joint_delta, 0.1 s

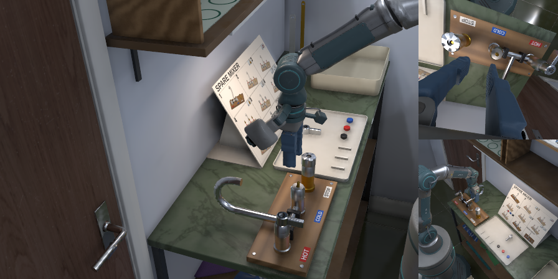R joints -39 13 112 1 55 9, 384 294 169, -1 1 -100, -50 87 2, 37. Torso joints 142. Base. Camera -363 1015 924, 70 -45 -55, -58 -81 -8

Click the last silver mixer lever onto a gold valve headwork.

R570512501493487434500 B500500500
